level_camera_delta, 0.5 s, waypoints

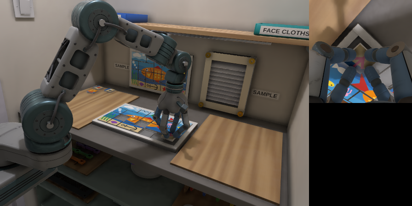R 80 403 730, -1 100 0, -87 -1 50, 28, tips 0 -23 155, 23 0 155, 0 23 155, -24 0 155. Base. Camera 455, 2 37 93, 100 -6 0

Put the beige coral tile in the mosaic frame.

R505502495500497499485t500510496i482500491m500482491r516500492 B500500500
